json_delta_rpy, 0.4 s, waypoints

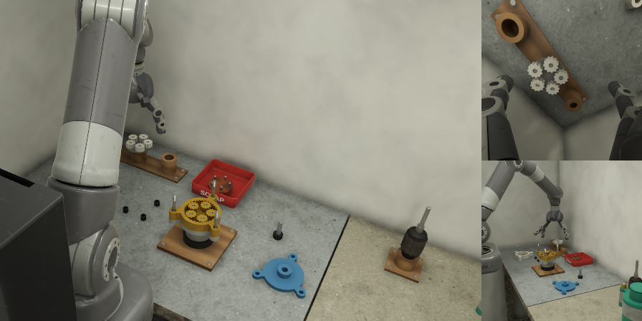R 568 246 107, -2 2 -100, -80 60 3, 146, tips 0 -86 177, 30 124 157, 0 83 179, -30 125 157. Camera -376 -415 853, 77 28 -58, 41 -90 11

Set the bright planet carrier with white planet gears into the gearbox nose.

{"arm": {"position": {"x": 6.2, "y": -1.9, "z": -0.3}, "rotation": {"roll": -0.2, "pitch": 0.3, "yaw": -3.3}, "grip": 0.77, "thumb": {"thumb_x": 0.0, "thumb_y": 11.4, "thumb_z": -1.3}, "index": {"index_x": 0.0, "index_y": 0.5, "index_z": 0.4}, "middle": {"middle_x": 0.0, "middle_y": -18.1, "middle_z": -0.8}, "ring": {"ring_x": 0.0, "ring_y": 0.1, "ring_z": 0.3}}}
